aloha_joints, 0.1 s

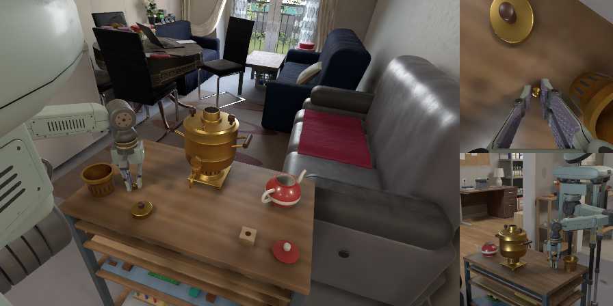R joints -66 90 96 118 93 85 113, 651 52 23, 0 0 -100, -25 97 0, 16. Torso joints 608. Base. Camera 54 -277 583, 83 3 -56, 8 -99 6
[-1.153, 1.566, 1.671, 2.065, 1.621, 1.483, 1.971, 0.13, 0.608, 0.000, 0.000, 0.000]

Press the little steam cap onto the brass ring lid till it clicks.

[-1.153, 1.566, 1.671, 2.065, 1.620, 1.483, 1.971, 0.07, 0.608, 0.000, 0.000, 0.000]
